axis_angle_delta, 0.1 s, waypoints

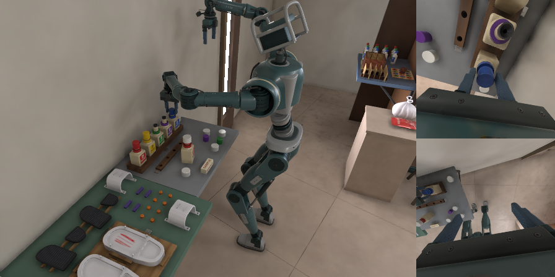R 505 -237 463, 0 0 -100, 0 -100 0, 110. L 569 139 145, 0 0 -100, 99 14 0, 44. Base. Camera -225 1368 985, 34 -74 -58, -91 -42 1

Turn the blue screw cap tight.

right position: 0.0 0.0 0.0
left position: -0.1 0.0 0.0; rotation: 0.00 0.00 1.00 26.5
base: 0.0 0.0 0.0
